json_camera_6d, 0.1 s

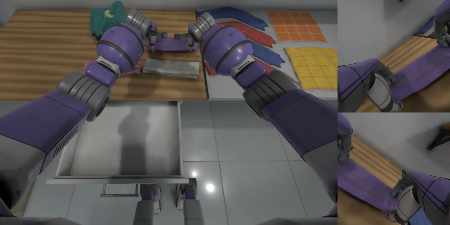R 104 -324 654, 1 23 97, 6 -97 23, 37, tips 15 22 124, 21 73 125, 4 75 125, -13 75 122. L -72 -331 658, 1 25 97, -6 97 -25, 46, tips 15 -16 124, 21 -78 125, 4 -77 125, -12 -78 122. Base. Head 0 66. Camera 1263, 0 -41 -91
{"right": {"position": [0.104, -0.324, 0.654], "rotation": [-0.998, -0.054, 0.028, 0.059, -0.972, 0.228], "gripper": 0.037, "thumb": [0.015, 0.022, 0.124], "index": [0.021, 0.073, 0.125], "middle": [0.004, 0.075, 0.125], "ring": [-0.013, 0.075, 0.122]}, "left": {"position": [-0.072, -0.331, 0.658], "rotation": [0.998, 0.060, -0.026, -0.064, 0.966, -0.252], "gripper": 0.046, "thumb": [0.015, -0.016, 0.124], "index": [0.021, -0.078, 0.125], "middle": [0.004, -0.077, 0.125], "ring": [-0.012, -0.078, 0.122]}, "base": [0.000, 0.000, 0.000], "head": [0.001, 1.150]}

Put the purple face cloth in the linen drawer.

{"right": {"position": [0.104, -0.319, 0.663], "rotation": [-0.998, -0.054, 0.028, 0.059, -0.972, 0.227], "gripper": 0.041, "thumb": [0.015, 0.019, 0.124], "index": [0.021, 0.074, 0.125], "middle": [0.004, 0.076, 0.125], "ring": [-0.013, 0.075, 0.122]}, "left": {"position": [-0.072, -0.326, 0.668], "rotation": [0.998, 0.060, -0.026, -0.064, 0.966, -0.250], "gripper": 0.046, "thumb": [0.015, -0.016, 0.124], "index": [0.021, -0.078, 0.126], "middle": [0.004, -0.078, 0.125], "ring": [-0.012, -0.079, 0.122]}, "base": [0.000, 0.000, 0.000], "head": [0.001, 1.149]}
